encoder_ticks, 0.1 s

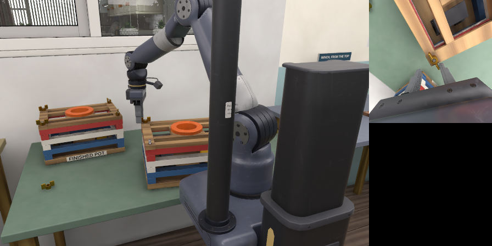R joints -25 38 77 0 65 -45, 508 213 184, 0 0 -100, -94 34 0, 46. Torso joints 499. Base. Camera -546 417 549, 88 -33 -34, -35 -94 0
1759,2486,2919,2047,2787,1540,46,499,0,0,2048

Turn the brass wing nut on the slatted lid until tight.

1786,2510,2876,2052,2805,1500,46,499,0,0,2048
